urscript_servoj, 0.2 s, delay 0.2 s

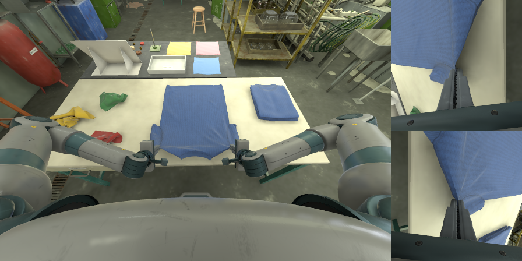R joints 61 44 -119 143 2 -94 20, 420 -199 909, 61 1 -79, 79 1 61, 2. L joints 60 46 -118 144 1 -94 20, 417 208 909, 61 1 -79, -79 -1 -61, 2. Torso joints 848. Base. Head 0 58. Camera 124 0 1559, 53 0 -85, 0 -100 0
servoj([1.0647, 0.7753, -2.0721, 2.5030, 0.0349, -1.6402, 0.3446]) # right
rq_move(250) # right
servoj([1.0500, 0.7952, -2.0679, 2.5097, 0.0229, -1.6492, 0.3524]) # left
rq_move(250) # left
set_torso([0.848])
set_base([0.000, 0.000, 0.0000])
set_head([-0.0016, 1.0113])

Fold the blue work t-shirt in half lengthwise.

servoj([0.9813, 0.7600, -2.1265, 2.5031, -0.0565, -1.6739, 0.3780]) # right
rq_move(255) # right
servoj([0.9577, 0.7788, -2.1097, 2.5082, -0.0673, -1.6864, 0.3777]) # left
rq_move(255) # left
set_base([0.000, 0.000, -0.0001])
